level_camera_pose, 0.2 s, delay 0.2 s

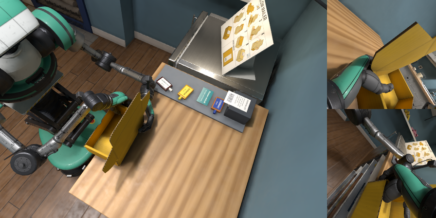R -148 839 458, 23 97 -12, 44 0 90, 16, tips 15 24 123, 22 54 125, 5 55 125, -12 64 120, -28 89 109. L -74 802 362, -67 9 -74, -74 -15 65, 58, tips 27 -9 125, 21 -81 126, 4 -82 125, -13 -82 122, -27 -84 109. Base. Camera 1724, 6 87 48, 100 -6 0
R463710364523597488544500590016t500500500i500500500m500500500r500500500l500500500 L482700340433509426426485565058t500500500i500500500m500500500r500500500l500500500 B500500500

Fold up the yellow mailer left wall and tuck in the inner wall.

R464710364522597488544500590031t500495501i499512501m500511500r500503501l501499501 L482704340433507426426487566041t475492498i500501500
